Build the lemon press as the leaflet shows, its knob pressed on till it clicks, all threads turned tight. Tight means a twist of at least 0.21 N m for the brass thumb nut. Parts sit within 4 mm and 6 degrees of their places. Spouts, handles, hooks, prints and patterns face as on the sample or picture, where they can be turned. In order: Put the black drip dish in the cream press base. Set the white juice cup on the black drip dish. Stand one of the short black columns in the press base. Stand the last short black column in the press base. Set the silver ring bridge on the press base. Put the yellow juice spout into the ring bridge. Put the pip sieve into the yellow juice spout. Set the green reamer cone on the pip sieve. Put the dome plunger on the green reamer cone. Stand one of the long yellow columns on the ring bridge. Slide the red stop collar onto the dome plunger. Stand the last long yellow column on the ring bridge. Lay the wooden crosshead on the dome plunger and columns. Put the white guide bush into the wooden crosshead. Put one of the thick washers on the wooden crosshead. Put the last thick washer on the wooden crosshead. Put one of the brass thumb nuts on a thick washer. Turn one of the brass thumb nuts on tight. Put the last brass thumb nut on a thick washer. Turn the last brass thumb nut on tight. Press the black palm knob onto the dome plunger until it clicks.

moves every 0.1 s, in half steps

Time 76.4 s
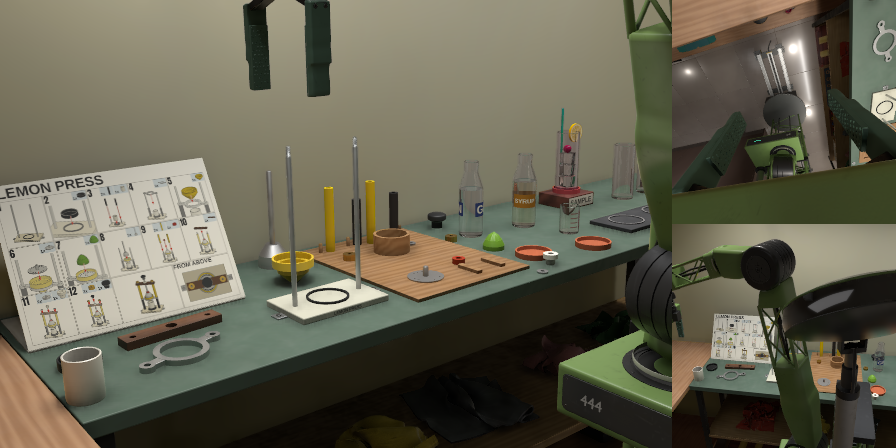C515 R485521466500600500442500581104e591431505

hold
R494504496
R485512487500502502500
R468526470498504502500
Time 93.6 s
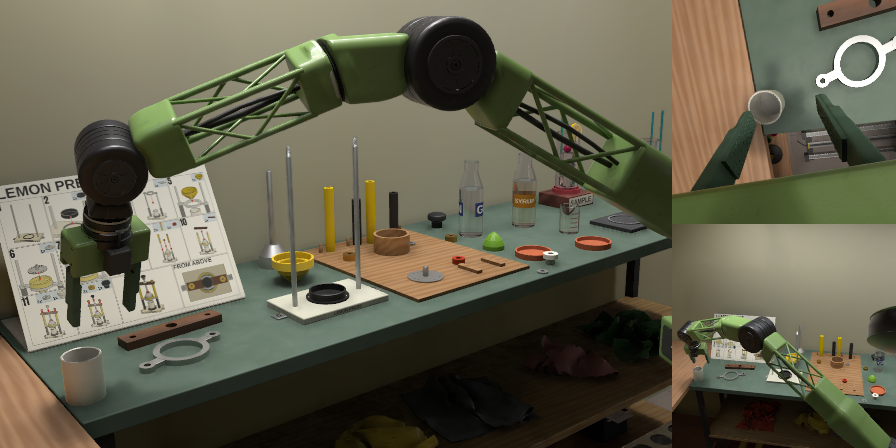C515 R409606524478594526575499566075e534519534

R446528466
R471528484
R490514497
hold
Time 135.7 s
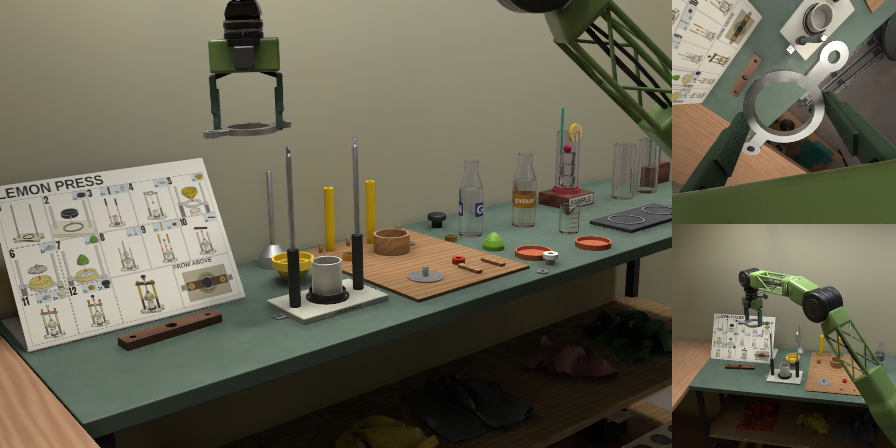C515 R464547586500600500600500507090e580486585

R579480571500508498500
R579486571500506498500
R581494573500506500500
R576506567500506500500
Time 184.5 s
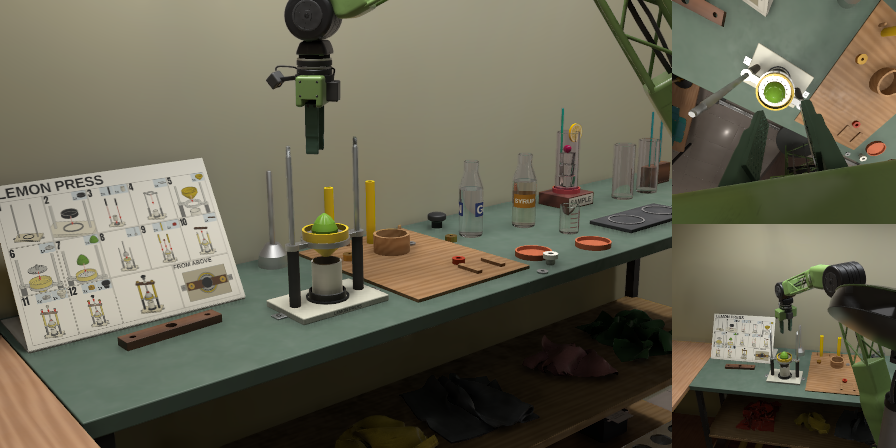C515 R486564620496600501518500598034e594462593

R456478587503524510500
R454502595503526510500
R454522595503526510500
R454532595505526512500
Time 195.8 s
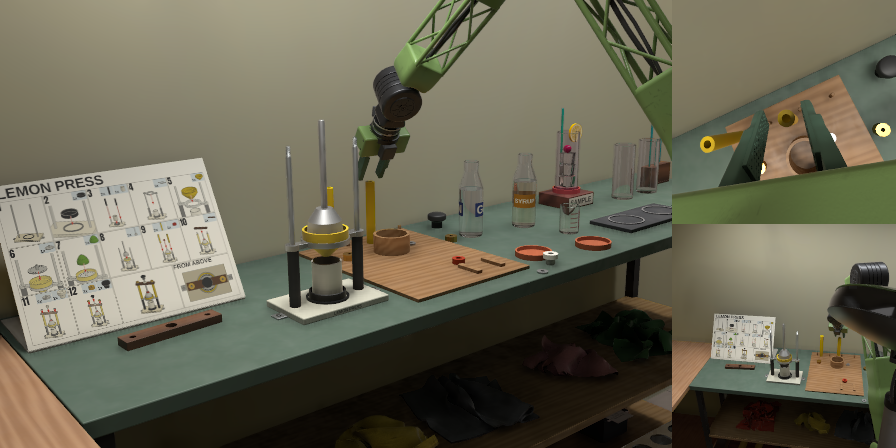C515 R515597708476582552591500542040e600467626

R500568500
R500570500
R500562500
R500548498
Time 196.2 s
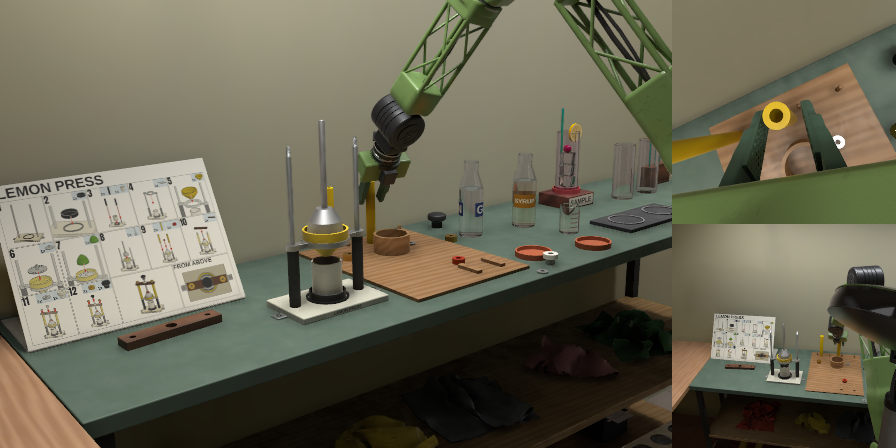C515 R515611708476582552591500542040e594473631

R500532500
R500520500
R500510500
hold
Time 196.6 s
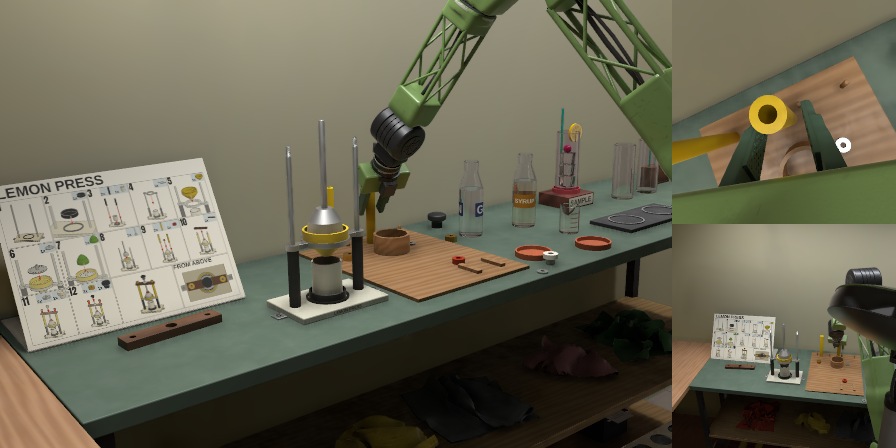C515 R515616708476582552591500542040e591475633

hold
R500500500
R500500500500500500473
hold
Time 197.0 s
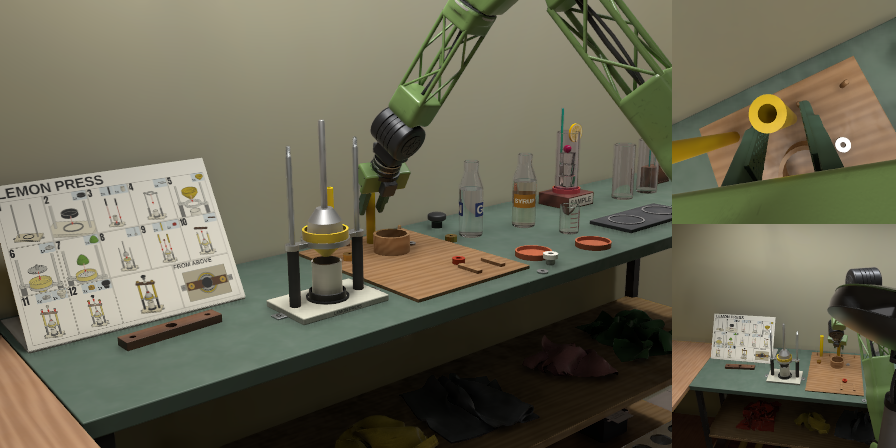C515 R515616708476582552591500542032e591475633

hold
hold
hold
hold
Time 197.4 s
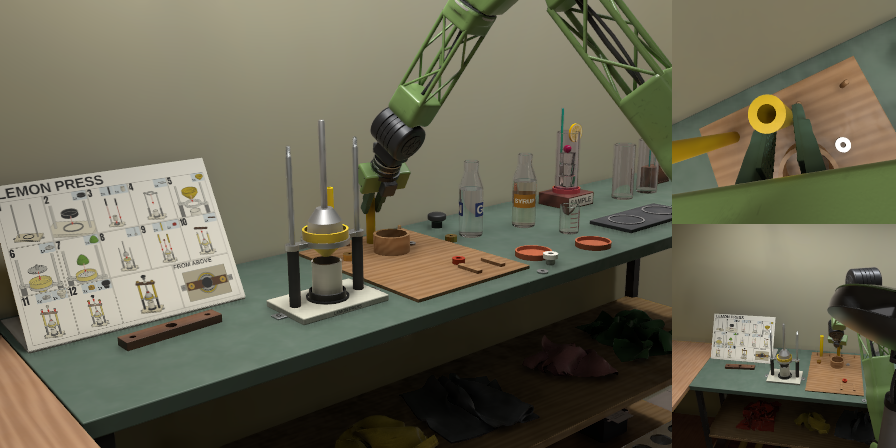C515 R515616708476582552591500542020e591475633

R500498500
R500486500500500500490
R500470498
R501452492
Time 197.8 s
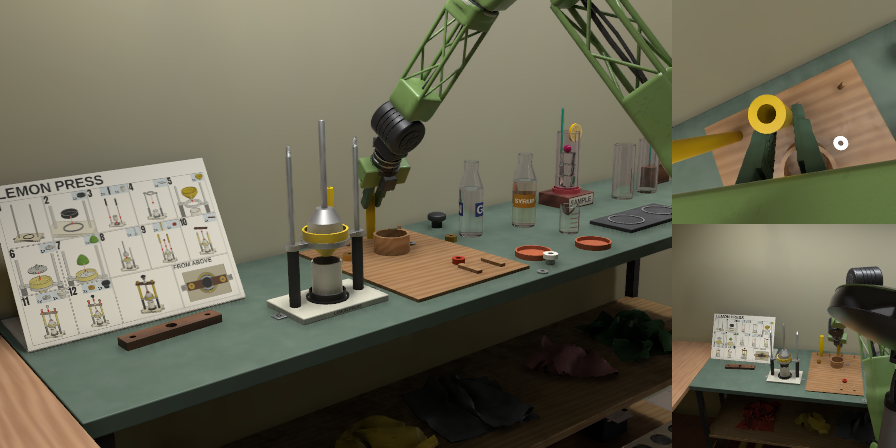C515 R515611708476582552591500542020e593474632

R497440482
R495428462
R492422439
R491420427
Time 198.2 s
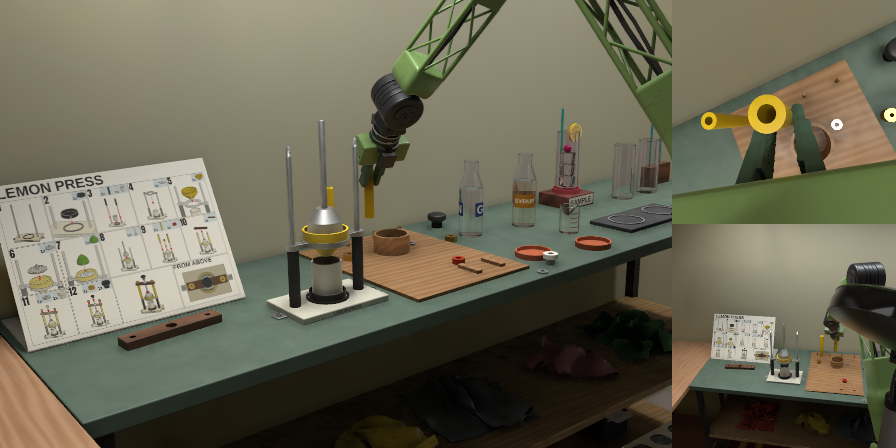C515 R514596698476582552591500542020e599466622

R491422423
R491424423
R489424423
R489424423
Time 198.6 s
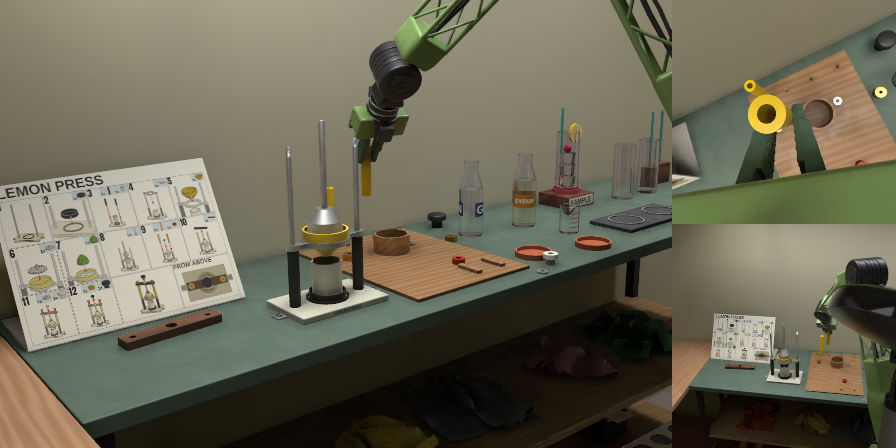C515 R511580681476582552591500542020e608458609

R489426421
R491426421
R491426421
R489426423
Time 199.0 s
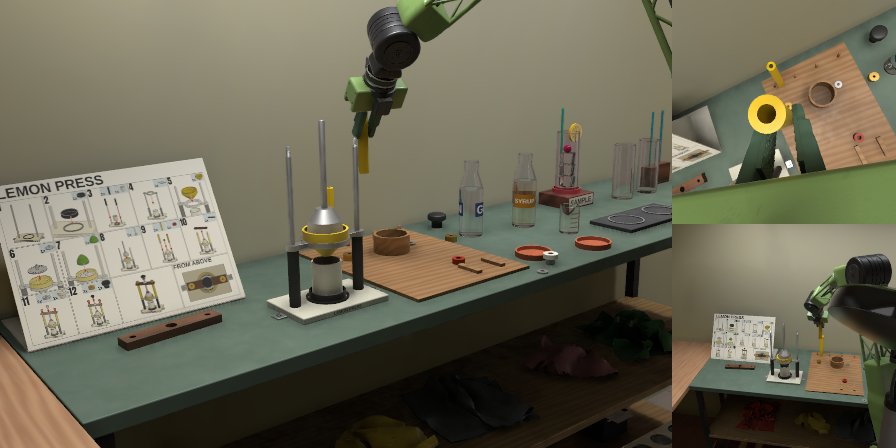C515 R510564665476582552591500542020e616452597

R489424423
R489426423
R491426421
R489428421
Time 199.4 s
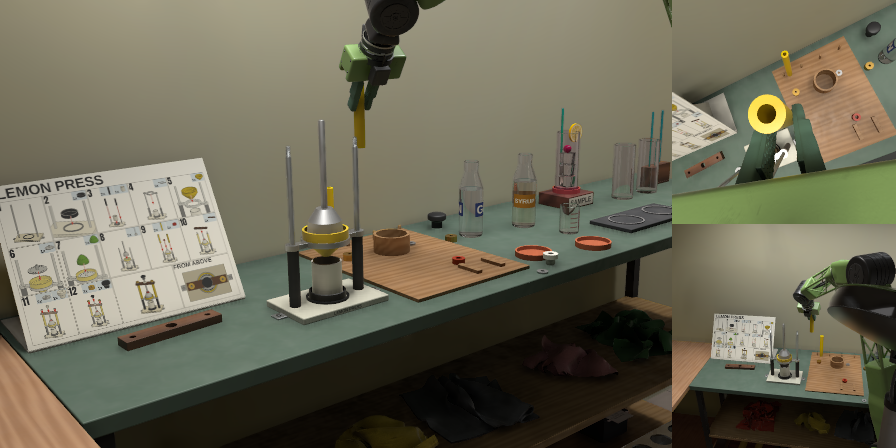C515 R508548648476582552591500542020e624448588

R489428419
R489432417
R489440419
R490464431
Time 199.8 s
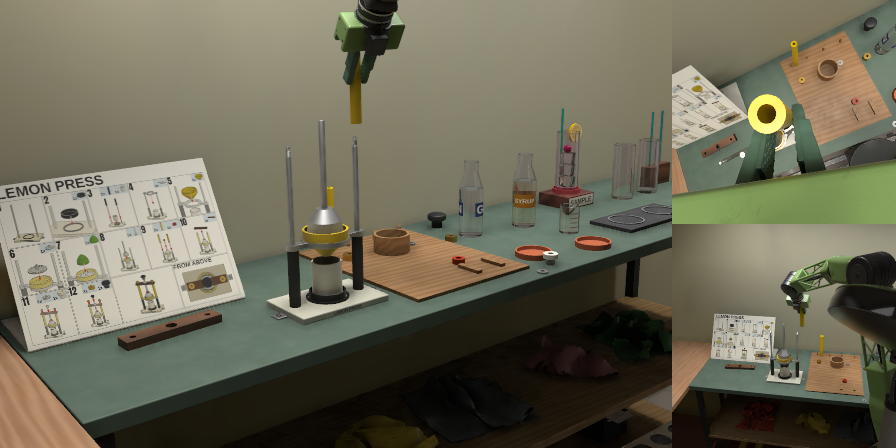C515 R506534630476582552591500542020e629446581

R492486445
R496506466
R499518484
R500516496
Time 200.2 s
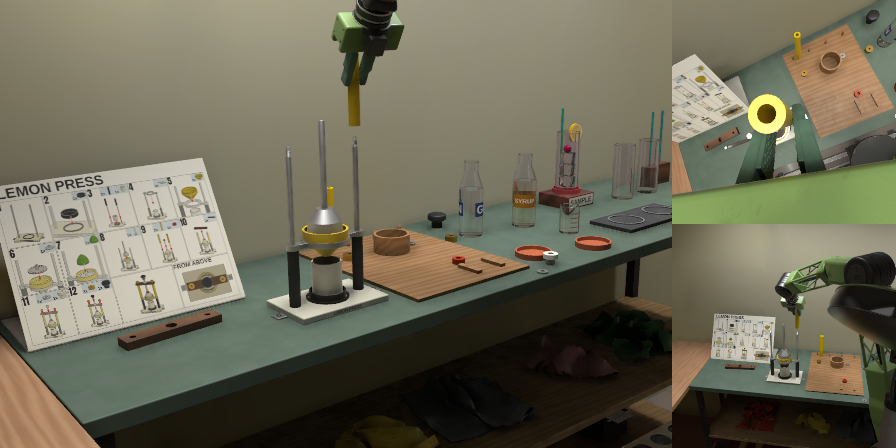C515 R505536624476582552591500542020e629446578

R500506498
hold
hold
R500510502
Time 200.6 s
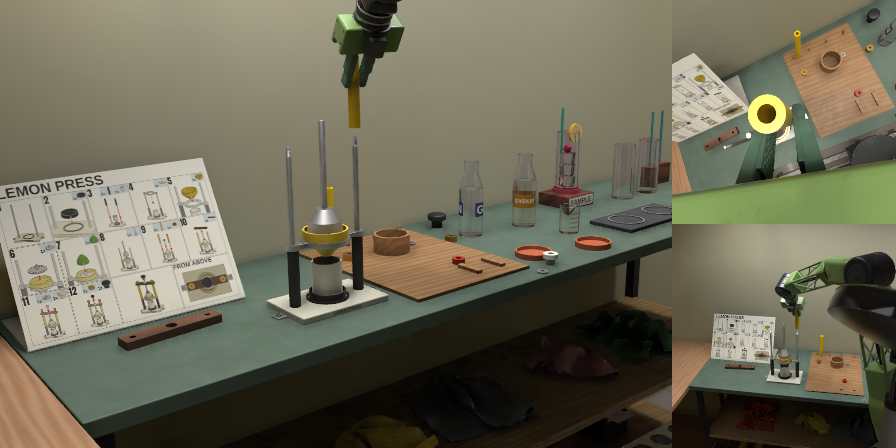C515 R505536624476582552591500542020e629446578

R500520502
R498522502
R500516500
R500516500
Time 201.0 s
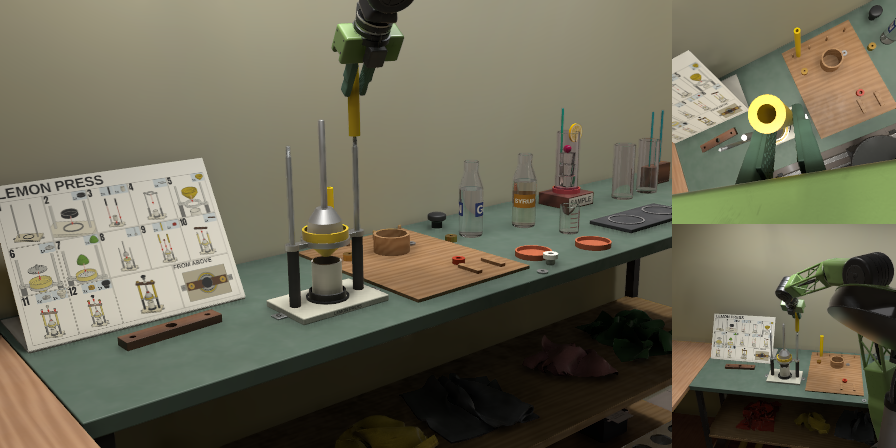C515 R505540624476582552591500542020e627447578

R500518500
R500524500
R500528500
R500538500
